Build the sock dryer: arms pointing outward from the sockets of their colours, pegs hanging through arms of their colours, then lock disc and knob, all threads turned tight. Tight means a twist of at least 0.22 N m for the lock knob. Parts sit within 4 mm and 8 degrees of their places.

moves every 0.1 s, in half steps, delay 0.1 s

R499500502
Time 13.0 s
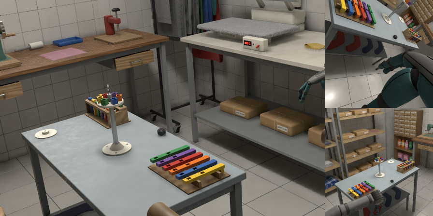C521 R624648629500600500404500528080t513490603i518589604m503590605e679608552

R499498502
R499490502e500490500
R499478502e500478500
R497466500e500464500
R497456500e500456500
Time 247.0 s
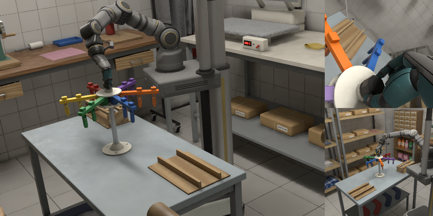C521 R435625659499600501520501402016t512519604i513560605m506537558e449568758

R500500503500642500500t503517496i502483496m500500497
R500498503499640502500
R499496502497640500500
R499496502499644502500t504515496m500500498
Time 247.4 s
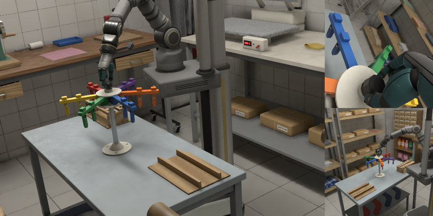C521 R436625659501600501448501414016t511520604i513561605m506537555e467555755

R499496502500646503500
R499496502502646504500
R499496502502644504500i502482495m500501499
R499496502500640503500
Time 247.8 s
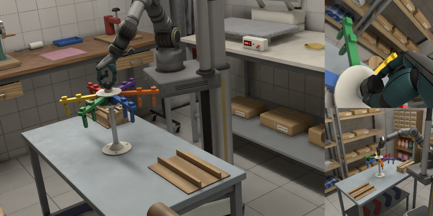C521 R435625659501600500401501485017t514519604i513559605m506537554e478558742

R499496502500622503500
R502496501500600503500t501518495i502484495
R502496501502564501500
hold
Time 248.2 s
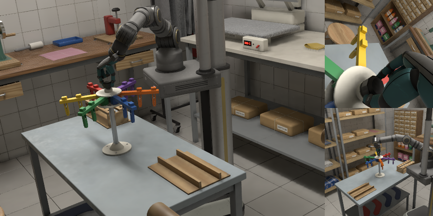C521 R435625659500600500416500554017t512518604i512559605m506538553e479575725

hold
R502496504
hold
hold
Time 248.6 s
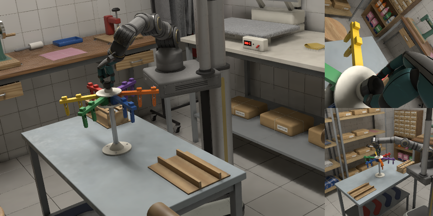C521 R435625659500600500420500560017t512519604i512559605m506538553e478583721

hold
R500498503500496500500t502514497i502487497
R500498503500488500500t501505499i501495499
R500498503498464499500t500499500i500501500
R499498502498434499500e501408559
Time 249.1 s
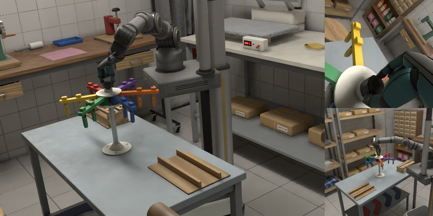C521 R435625659500600500418500558018t513518604i513560605m506538553e478581722

R499496504498404499500t499498500i500501500
R499498504500382500500t499498500i500501500
R500498503500370500500t499495500i500505500m500500501
R500500503500366500500t499495500i500505500m500499504
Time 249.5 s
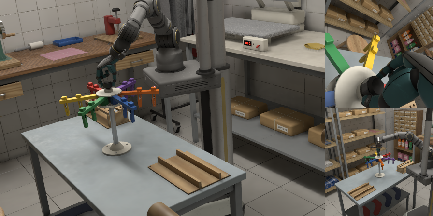C521 R435625659500600500401500512022t513515604i512562605m506538553e479564734

R500500503500364500500t500497500i500503500m500500505
R500502503500366497500m500500505
R500502503500368497500m500500505
R497500500500370497500e400518556
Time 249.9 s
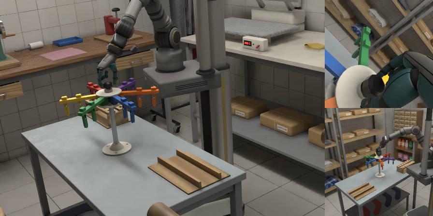C521 R436625659500600501424501435027t512512604i512566605m506537558e476554750

R494498500498368499500m499499503
R494496500497366497500
R494494500495368496500
R494494500497372495500
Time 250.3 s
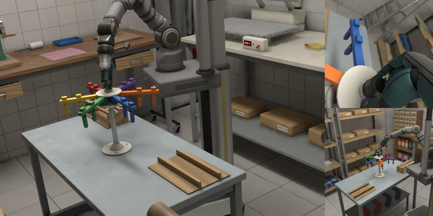C521 R436625659498600502493502400027t512512604i512566605m505536562e457560758

R495496503498388496500
R497500503500408497500
R499502504500440497500
hold
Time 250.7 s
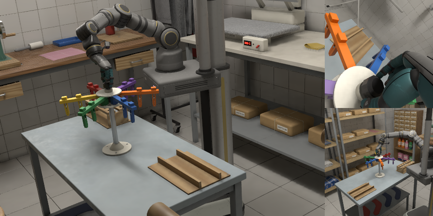C521 R435624659499600500559500420027t512512604i512566605m505536562e444578752

hold
hold
hold
R500498500500502500500t500502500i500498500
R500498500500504500500t500505500i500495500
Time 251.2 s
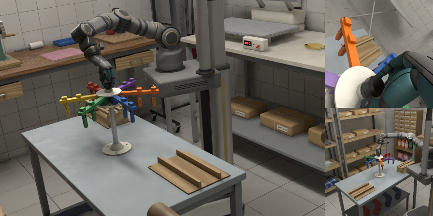C521 R435625659500600500569500428027t512512604i512566605m505536562e444581749

R499498502500506500500
R500498503500508500500t500505500i500495500
R499498502500514500500t500504500i500495500
R500498503500524500500t500504500i500495500
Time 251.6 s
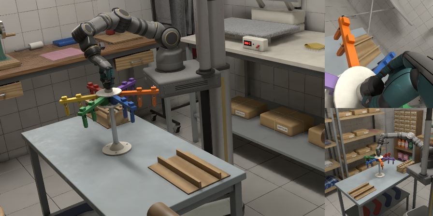C521 R435625659500600500567500426021t513516604i512562605m505536562e444581749

R499498502500546500500i501496499
R500498503499568502500t502510498i502490498m500500498
R500498503499596502500t502517496i502484496m501500497
R500500503500614500500t503518496i502483496
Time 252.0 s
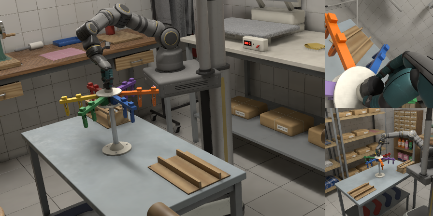C521 R435625659500600500548500412019t512517605i513560605m505536562e445574755

R500502503500626500500t503518495i502482495m500500497
R500502503500628500500m500500497
R499500504500630500500e625442461
R499498504500632500500m500500497
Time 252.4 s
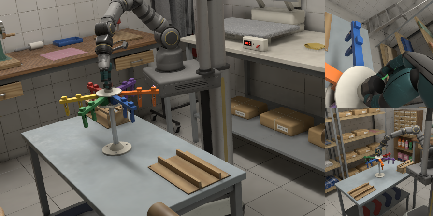C521 R436625659500600501478501402017t512519604i514560605m505536558e461557757

R499496502499632502500
R499496502500632503500
R499496502502632504500t503516496i501481495m500501498
R499496502502632504500
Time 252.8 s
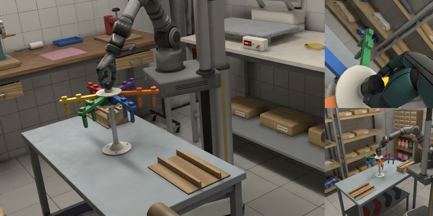C521 R436625659502600500415501447017t513519604i514561605m505536555e477555748

R499496502502630504500
R500496503500624503500
R500496503500606500500
R500496503500586500500
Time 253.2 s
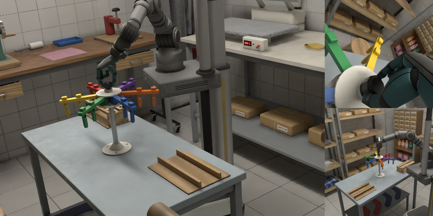C521 R435625659500600500403500523018t514518604i512559605m505537553e479567732

R500496503500552500500
hold
R500496503500506500500
hold
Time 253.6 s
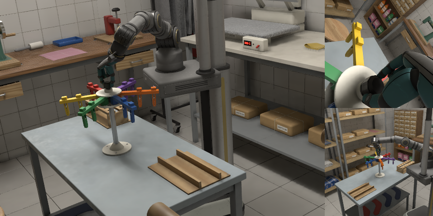C521 R435625659500600500419500558018t514518604i512560605m505537553e478581722

hold
Rt500518496m500501499
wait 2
R502496504
hold
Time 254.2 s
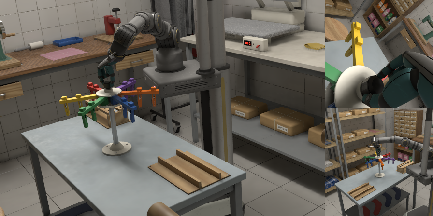C521 R435625659500600500419500559018t514518605i512560605m505538552e478582722

hold
hold
R502496504500496500500t499509498i501491498
R500496503500488500500t500499500i500499500
R500496503500464500500i500501500
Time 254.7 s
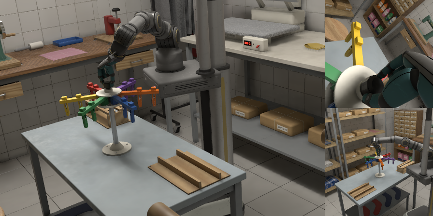C521 R435625659500600500419500558018t514518605i512560605m505538552e478581722

R500496503500434500500t500498500i500501500
R500496503500402500500t500498500i500502500
R500498503500382500500t500497500i500502500e498398597
R500500503500370500500t499495500i500505500m500499504
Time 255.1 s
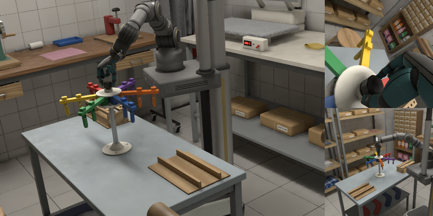C521 R436625659500600500404500528021t514516605i512562606m505538552e480568730

R500500503500366500500t499496500m500500505
R500500503498366499500i501503500m500500505
R500500503500366497500t499499500m500500505
R499502502500368497500m500499504
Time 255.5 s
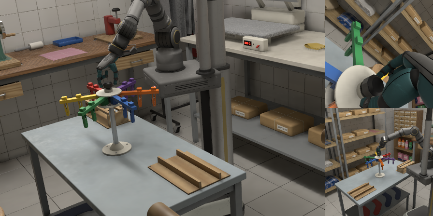C521 R436625659500600501413500451028t514512605i512567606m505538557e477555747

R497502500498370499500m500499504
R497500500498370499500
R496496499497368497500
R494492500498366496500e369606510
